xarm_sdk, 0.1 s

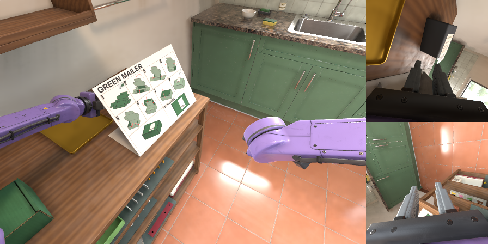R 506 -138 176, 65 -18 -74, -71 19 -67, 36. L 659 472 98, 85 -10 -51, 52 5 85, 26. Base. Head 12 46. Camera 129 17 601, 68 14 -72, 21 -98 0
right.set_servo_cartesian([505.6, -137.8, 175.9, -137.7, 0.0, -105.2])
right.set_gripper_position(322)
left.set_servo_cartesian([659.0, 472.1, 98.5, 120.9, 5.7, 86.5])
left.set_gripper_position(237)
base.move(0.0, 0.0, 0.0)
head.move(11.9, 45.9)

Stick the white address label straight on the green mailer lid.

right.set_servo_cartesian([505.9, -137.9, 175.7, -137.7, 0.0, -105.2])
left.set_servo_cartesian([681.3, 456.2, 100.4, 110.9, 4.1, 81.6])
base.move(0.2, 0.0, 0.0)
head.move(11.8, 45.9)
